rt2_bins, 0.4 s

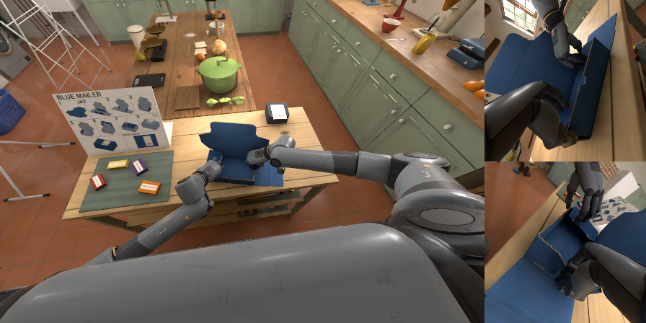R 492 -122 799, 12 -3 -99, 25 97 0, 0, tips 16 36 123, 24 48 124, 6 49 124, -13 50 120. L 459 74 847, 39 17 -90, -66 73 -15, 48, tips 17 -14 123, 26 -78 125, 6 -79 125, -15 -79 121. Head -8 59. Camera 114 -9 1493, 51 -7 -85, -14 -99 0

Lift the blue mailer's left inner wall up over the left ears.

0 128 128 128 128 128 128 255 128 128 128 128 128 128 128 128 128 128 128 128 130 127 123 169 127 128 162 128 128 129 128 128 128 128 128 128 128 128 128 128 128
